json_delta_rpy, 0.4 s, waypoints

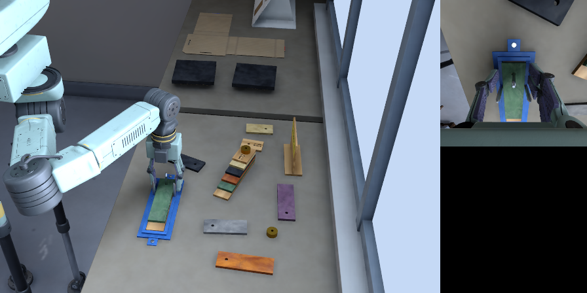R 558 -10 36, 0 0 -100, 100 8 0, 58. Base. Camera 885 -1007 971, -14 77 -62, 98 19 2

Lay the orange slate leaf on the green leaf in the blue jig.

{"arm": {"position": {"x": 5.7, "y": -6.8, "z": 52.9}, "rotation": {"roll": -0.3, "pitch": -1.7, "yaw": -3.1}}}
